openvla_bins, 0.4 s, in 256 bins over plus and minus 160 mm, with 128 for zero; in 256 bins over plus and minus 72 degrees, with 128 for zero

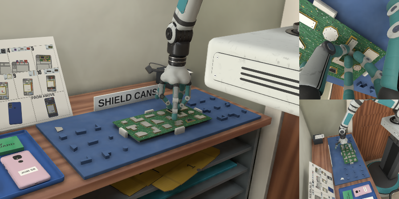R 83 21 1143, -5 93 36, 96 -5 27, 13, tips 0 -12 145, 93 -30 143, 10 13 147, -10 11 146, -93 -30 143. Base. Camera 474, 5 -93 -36

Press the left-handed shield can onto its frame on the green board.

127 130 128 128 128 128 0 128 128 128 129 127 127 128 128 128 128 128 128 127 128 128 128 128 128
